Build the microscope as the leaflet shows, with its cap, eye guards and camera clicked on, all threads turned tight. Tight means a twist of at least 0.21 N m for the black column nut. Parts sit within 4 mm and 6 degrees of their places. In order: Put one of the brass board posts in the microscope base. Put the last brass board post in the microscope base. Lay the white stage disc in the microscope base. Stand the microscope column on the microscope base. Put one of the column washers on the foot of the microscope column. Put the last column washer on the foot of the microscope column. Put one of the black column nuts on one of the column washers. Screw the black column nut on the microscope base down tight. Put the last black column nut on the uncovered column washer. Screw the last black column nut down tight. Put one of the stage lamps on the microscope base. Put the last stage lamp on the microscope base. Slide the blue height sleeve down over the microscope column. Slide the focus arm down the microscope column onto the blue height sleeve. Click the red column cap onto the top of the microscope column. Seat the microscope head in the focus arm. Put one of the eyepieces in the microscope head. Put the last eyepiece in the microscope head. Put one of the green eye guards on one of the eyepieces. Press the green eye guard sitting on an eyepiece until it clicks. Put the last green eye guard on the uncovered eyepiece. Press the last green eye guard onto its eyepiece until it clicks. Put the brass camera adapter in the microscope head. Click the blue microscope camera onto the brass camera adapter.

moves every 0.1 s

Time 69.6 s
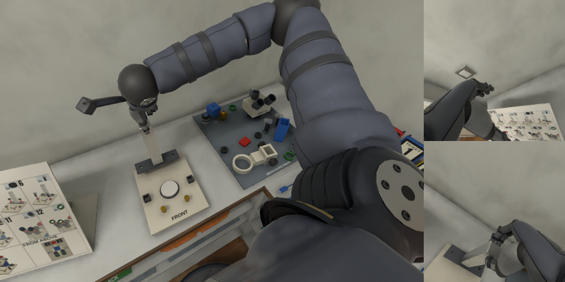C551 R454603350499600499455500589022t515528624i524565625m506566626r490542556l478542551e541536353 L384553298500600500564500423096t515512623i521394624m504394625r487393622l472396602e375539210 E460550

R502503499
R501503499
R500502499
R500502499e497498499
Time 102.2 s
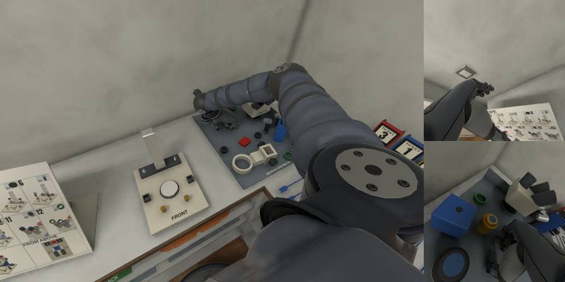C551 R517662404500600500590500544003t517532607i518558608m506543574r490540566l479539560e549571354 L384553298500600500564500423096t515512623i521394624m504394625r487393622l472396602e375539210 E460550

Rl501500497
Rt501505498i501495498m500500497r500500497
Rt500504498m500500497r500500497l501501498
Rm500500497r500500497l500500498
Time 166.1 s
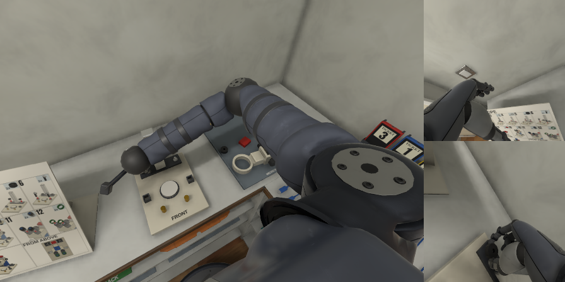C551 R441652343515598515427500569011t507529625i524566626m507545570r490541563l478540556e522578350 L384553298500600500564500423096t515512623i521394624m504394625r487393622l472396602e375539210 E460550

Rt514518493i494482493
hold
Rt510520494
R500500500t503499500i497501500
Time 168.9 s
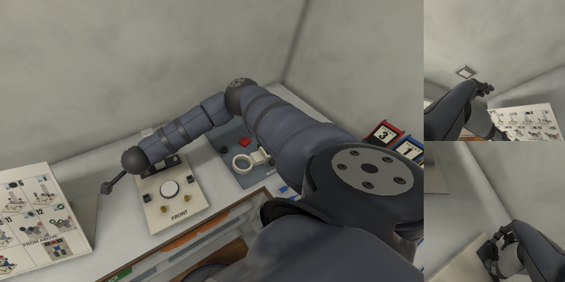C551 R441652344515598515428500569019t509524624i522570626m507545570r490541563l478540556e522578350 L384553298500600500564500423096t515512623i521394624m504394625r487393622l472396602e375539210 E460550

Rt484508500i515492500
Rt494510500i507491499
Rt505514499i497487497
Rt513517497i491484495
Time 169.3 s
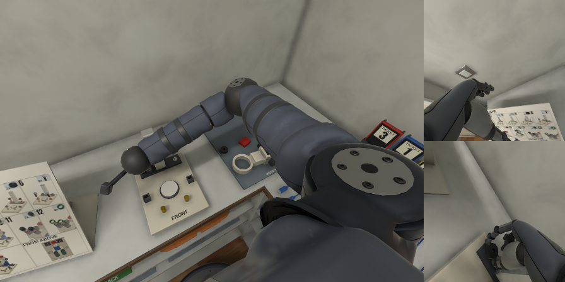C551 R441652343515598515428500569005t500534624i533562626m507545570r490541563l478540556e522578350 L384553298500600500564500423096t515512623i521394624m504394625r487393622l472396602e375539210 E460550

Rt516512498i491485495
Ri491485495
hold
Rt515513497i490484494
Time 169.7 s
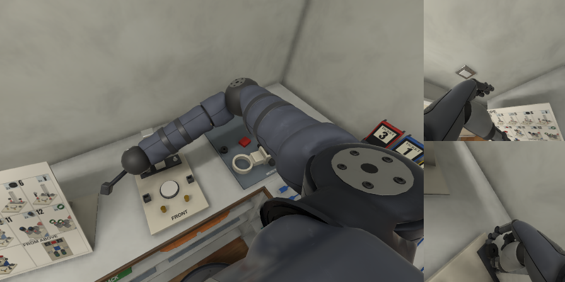C551 R441652344514598515427500569007t504531625i530563626m507545570r490541563l478540556e522578350 L384553298500600500564500423096t515512623i521394624m504394625r487393622l472396602e375539210 E460550

Rt515514496i490485494
Rt515516494i491484493
Rt515517493i492483493
Rt514519493
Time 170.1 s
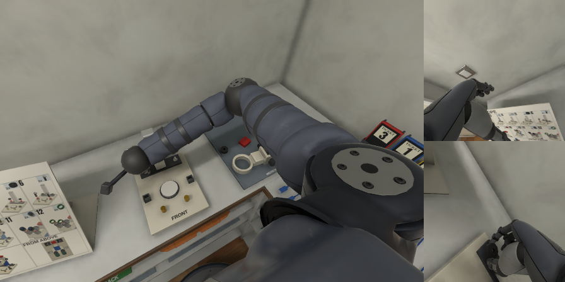C551 R441652344515598515428500569013t511527624i520567626m507545570r490541563l478540556e522578350 L384553298500600500564500423096t515512623i521394624m504394625r487393622l472396602e375539210 E460550

Ri496481494
Rt505519494i499481494
Rt503512497i500487497
Rt502501499i499498499
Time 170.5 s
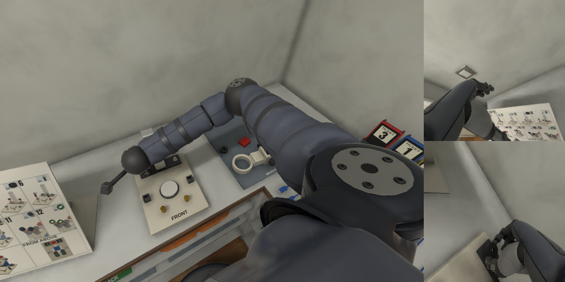C551 R441652344515598515428500569014t515527624i515568626m507545570r490541563l478540556e522578350 L383553298500600500564500423096t515512623i521394624m504394625r487393622l472396602e375539210 E460550

Rt503495500i499504500
Rt502496500
hold
Rt499499500i501501500
hold
Rt499500500i499500500
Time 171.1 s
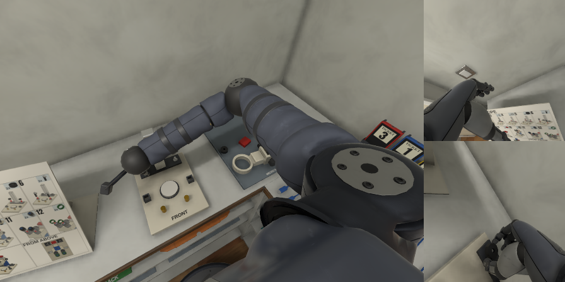C551 R441652344515598515428500569020t516523624i515572626m507545570r490541563l478540556e522578350 L384553298500600500564500423096t515512623i521394624m504394625r487393622l472396602e375539210 E460550

Rt499499500i500500499m500499503r500500502l500500501
Rm499500502l500500502
Ri501497500m499499504r500500503l501499503
Rt499504500i500496500
hold
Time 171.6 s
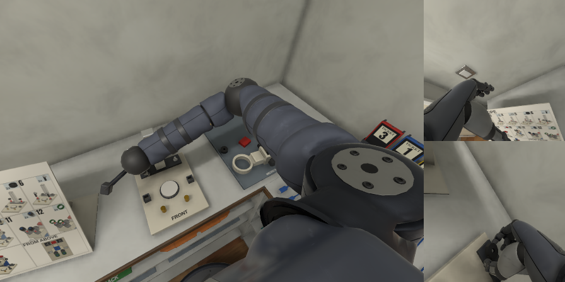C551 R441652344515598515428500569019t516523624i515570626m506543574r490541566l479539559e522578350 L384553298500600500564500423096t515512623i521394624m504394625r487393622l472396602e375539210 E460550

Ri499499500
Rt500499500i500498499
Rt501505499i501492498m500501499r500500499l500500499
Rt500508499i501490498m500500497r500500497l500500497
Rt500506499i501492499l501500497
Rt500506499m500500497r500500497
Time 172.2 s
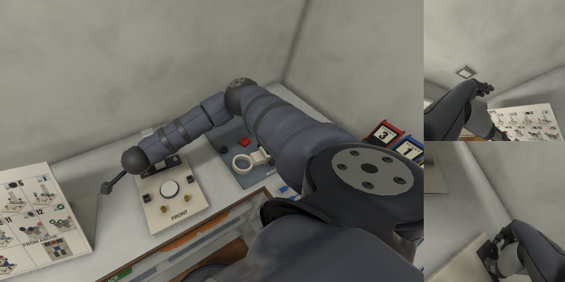C551 R441652344515598515428500569015t515526624i515568625m506543571r490541563l479539557e522578350 L384553298500600500564500423096t515512623i521394624m504394625r487393622l472396602e375539210 E460550

Rm500500497r500500497l501501498
Ri501492498m500500497l500500498
Rt501507498m500500497r500500497l500500498
Rt501509498i501490498m500500497l500500498
Rm500500497r500501497l500501498
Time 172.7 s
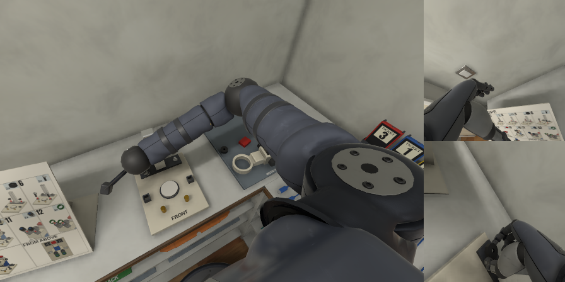C551 R441652344515598515428500569015t515526624i515568625m506543567r490540560l479540554e522578350 L384553298500600500564500423096t515512623i521394624m504394625r487393622l472396602e375539210 E460550

Ri501490498m500500497l500501498
Ri501489497m500501498r500501498l500501498
Rt501510498m500501498
Rm500501499r499501499l500501499
Rt501511498r499501499
Ri502488497
Rr500501499
Rt501511497
Rt501512497i502487497
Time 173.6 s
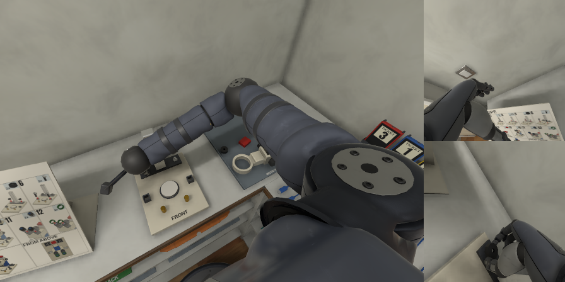C551 R441652344515598515428500569015t515527624i515567625m506545563r490543556l478542551e522578350 L384553298500600500564500423096t515512623i521394624m504394625r487393622l472396602e375539210 E460550

Rt502519495i503481495
Rt501508498i501492498m500500501r500500501l500500501
Rt500495500i500505500m500500502r500499502l500499502
Rt498495500i502505500m500500503r500499503
Rt491497500i508502500m500500503l501499502
Rt485503500i514497500r500500502
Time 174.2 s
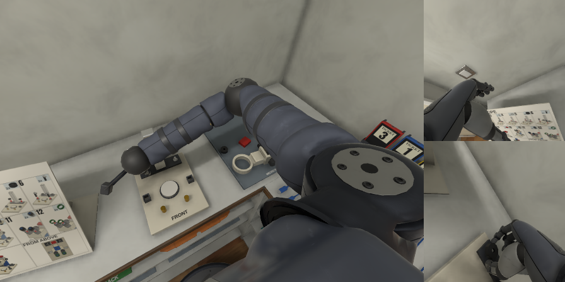C551 R441652344515598515428500569021t509522624i521571625m506544566r490542559l478541553e522578350 L384553298500600500564500423096t515512623i521394624m504394625r487393622l472396602e375539210 E460550

Rt484508500i515493500m500500502l501500502
Rt491509500i510492500r500500501
Rt501511500i501489499m500500502r500500501l500500501
Rt510515499i493485496
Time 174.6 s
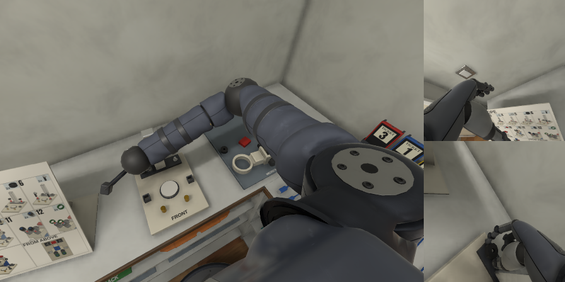C551 R441652344515598515428500569005t499533624i532562625m506544568r490542561l478541555e522578350 L384553298500600500564500423096t515512623i521394624m504394625r487393622l472396602e375539210 E460550

Rt513517498i490482494r500500501
Rt515510499i492486495l500500501
Ri492487495
Rt515511498
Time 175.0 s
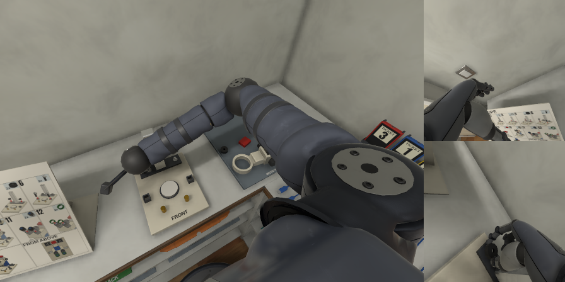C551 R441652344514598515428500569007t504532625i529563626m506544569r490542561l478541556e522578350 L384553298500600500564500423096t515512623i521394624m504394625r487393622l472396602e375539210 E460550

Rt514513496i492486494m500500501
Rt513514495i492485493
Rt513515494i492484493
Rt513516495i494483494
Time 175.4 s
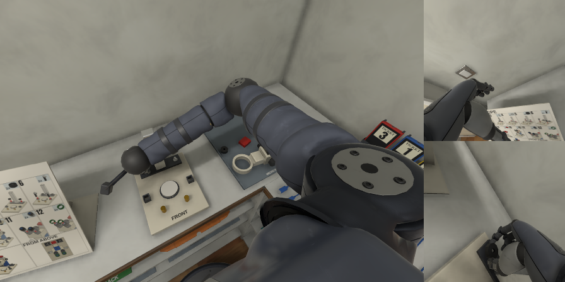C551 R441652344515598515427500569012t510528624i520567626m506544570r490542561l478541556e522578350 L384553298500600500564500423096t515512623i521394624m504394625r487393622l472396602e375539210 E460550

Rt511517494i496482494
Rt509518494
Rt502497500i497501500
Rt500494500i499504500r500500501
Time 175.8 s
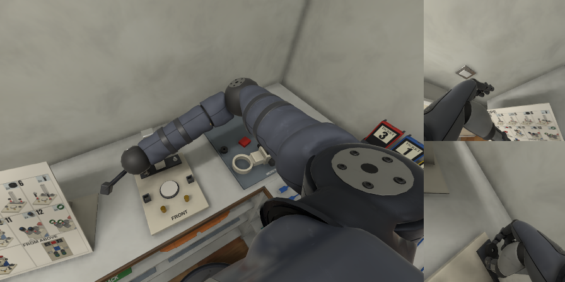C551 R441652344515598515427500569016t515526624i515569626m506544570r490542562l478541556e522578350 L384553298500600500564500423096t515512623i521394624m504394625r487393622l472396602e375539210 E460550

Rt499494500i500504499
Rt494497500i505502499
Rt488502500i512499500
Rt484507500i516494500
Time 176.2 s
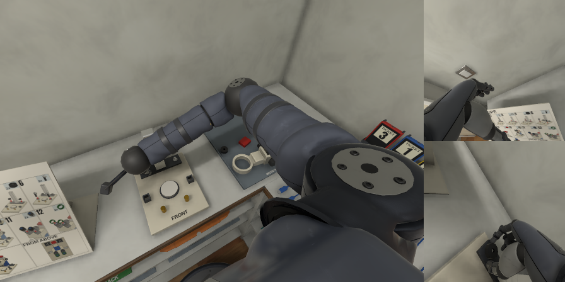C551 R441652344515598515428500569019t506523624i524571625m506544570r490542562l478541556e522578350 L384553298500600500564500423096t515512623i521394624m504394625r487393622l472396602e375539210 E460550

Rt486508500i513492500
Rt496510500i504490499
Rt507514499i495487497
Rt514517498i491483495
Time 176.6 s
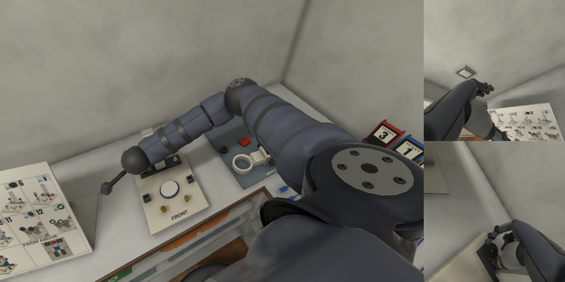C551 R441652344515598515428500569004t499534624i532561625m506544570r490542562l478541556e522578350 L384553298500600500564500423096t515512623i521394624m504394625r487393622l472396602e375539210 E460550

Rt515511499i491486496
hold
Rt515511498i492486495
Rt514512497i492486494
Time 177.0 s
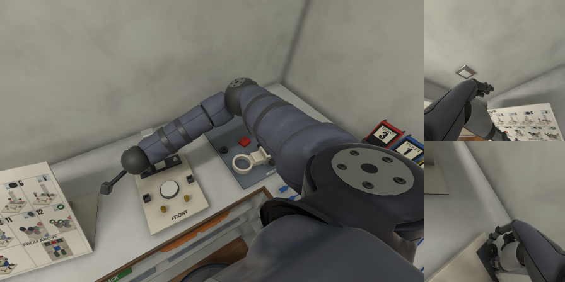C551 R441652344514598516428500569008t503531625i528563626m506544570r490542562l478541556e522578350 L384553298500600500564500423096t515512623i521394624m504394625r487393622l472396602e375539210 E460550

Rt515513496
Rt515515495i493485494
Rt514516494i494483493
Ri494482494
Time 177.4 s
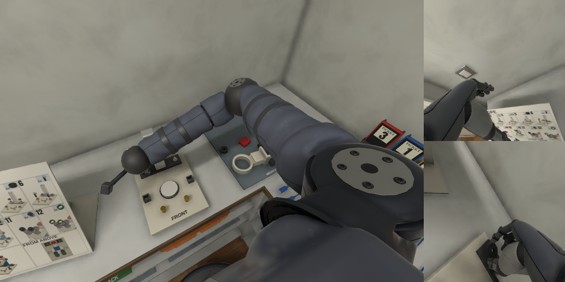C551 R441652344515598515428500569013t510528624i520567626m506544570r490542562l478541556e522578350 L383553298500600500564500423096t515512623i521394624m504394625r487393622l472396602e375539209 E460550

Rt511518494i496482494
Rt504498500i497500500
Rt502495500i499503500
Rt501494500i500504500
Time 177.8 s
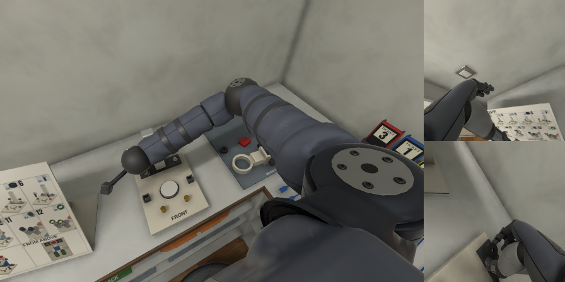C551 R441652344515598515428500569018t515525624i515570626m506544570r490542562l478541556e522578350 L384553298500600500564500423096t515512623i521394624m504394625r487393622l472396602e375539210 E460550

Rt497496500i503503499
R500500500t490500500i509500500
Rt485505500i515496500
Rt485508500i515492500
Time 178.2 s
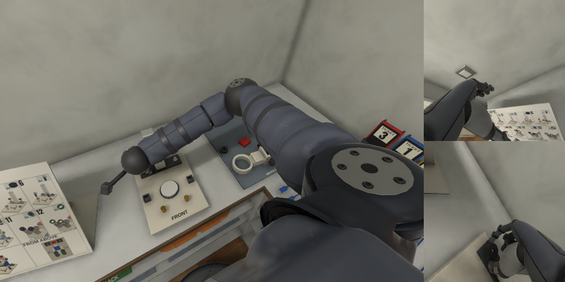C551 R441652344515598515428500569017t502525624i528569626m506544570r490542562l478541556e522578350 L384553298500600500564500423096t515512623i521394624m504394625r487393622l472396602e375539210 E460550

Rt492509500i508491499
Rt503512500i499488498
Rt511516499i492484496
Rt513516497i490483494
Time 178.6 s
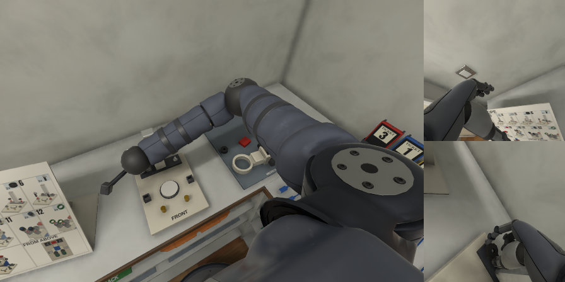C551 R441652344515598515428500569004t499534625i531560625m506544570r490542562l478541556e522578350 L384553298500600500564500423096t515512623i521394624m504394625r487393622l472396602e375539210 E460550

Rt515510499i492487496
Rt515510498i492487495
Rt515511497i492487494
Rt514513496i492486494
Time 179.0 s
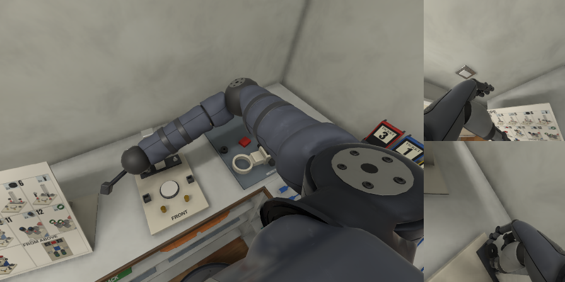C551 R441652344514598515428500569009t505530625i527564625m506544570r490542562l478541556e522578350 L384553298500600500564500423096t515512623i521394624m504394625r487393622l472396602e375539210 E460550

Ri492485494
Rt513516495i493484494
Rt513517494i494483494
hold
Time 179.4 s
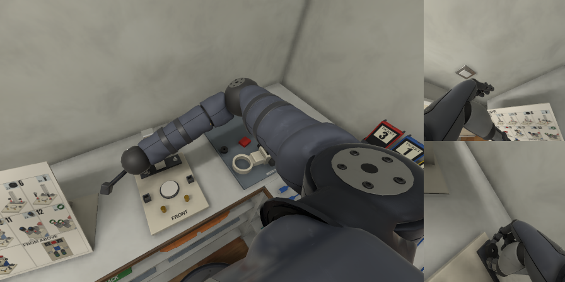C551 R441652344515598515427500569013t512528624i518567626m506544570r490542562l478541556e522578350 L384553298500600500564500423096t515512623i521394624m504394625r487393622l472396602e375539210 E460550

Ri498482494
Rt502497500i498502500
Rt501494500i499505500
Rt498494500i501504500
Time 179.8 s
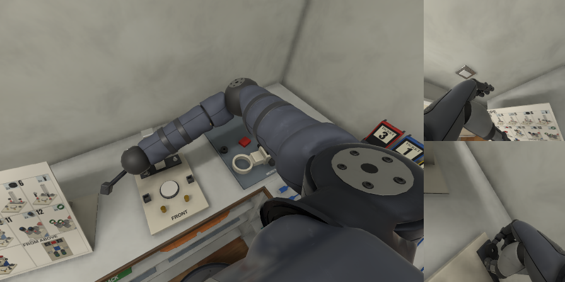C551 R441652344515598515428500569019t515524624i515571626m506544570r490542562l478541556e522578350 L384553298500600500564500423096t515512623i521394624m504394625r487393622l472396602e375539210 E460550

Rt493497500i507502500
Rt486502500i513497500
Rt483507500i515493500
Rt488509500i510492499
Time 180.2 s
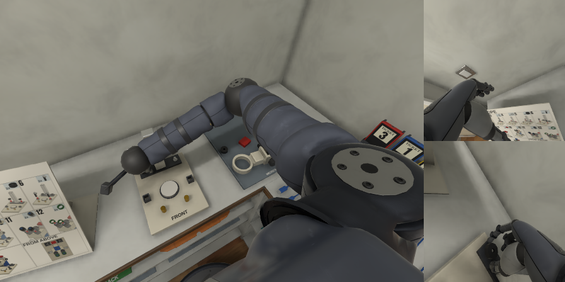C551 R441652344515598515428500569015t499526625i530567626m506544570r490542562l478541556e522578350 L384553298500600500564500423096t515512623i521394624m504394625r487393622l472396602e375539210 E460550

Rt498511500i502490499
Rt509515499i494486497
Rt514517498i491483495
Rt515511499i492486495
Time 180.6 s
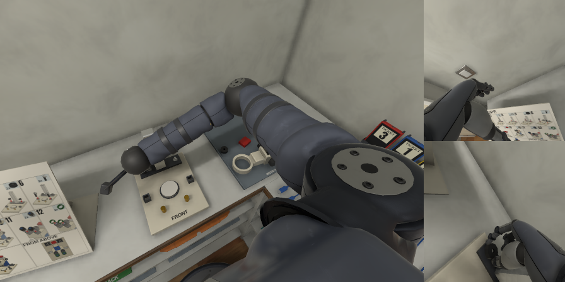C551 R441652344514598515428500569005t500533625i530562626m506544570r490542562l478541556e522578350 L384553298500600500564500423096t515512623i521394624m504394625r487393622l472396602e375539210 E460550

Rt515511499
Rt515511498i493486495
Rt515512496i492486494
Rt515514495i491485493
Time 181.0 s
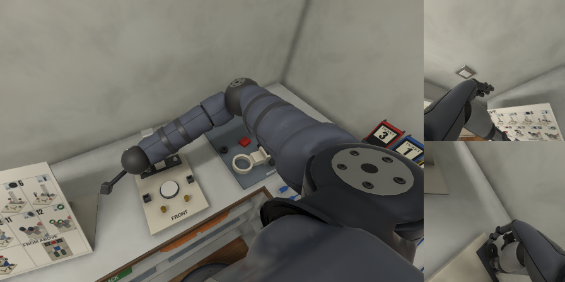C551 R441652344514598515428500569010t504530625i526564626m506544570r490542562l478541556e522578350 L384553298500600500564500423096t515512623i521394624m504394625r487393622l472396602e375539210 E460550

Rt515515495
Rt514516495i494483494
Rt513517494i496482494
Ri497482494
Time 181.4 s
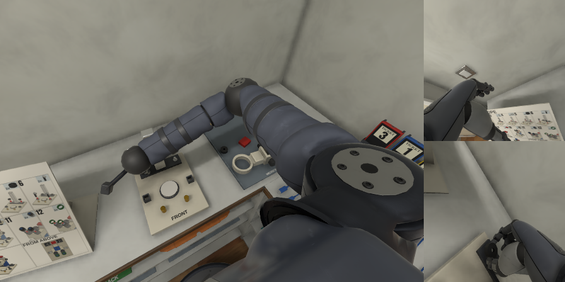C551 R441652344515598515428500569013t513528624i517567626m506544570r490542562l478541556e522578350 L383553298500600500564500423096t515512623i521394624m504394625r487393622l472396602e375539209 E460550

Rt504498500i497501500
Rt502495500i499504499
Rt501494500i500504499
Rt496496500i504502500
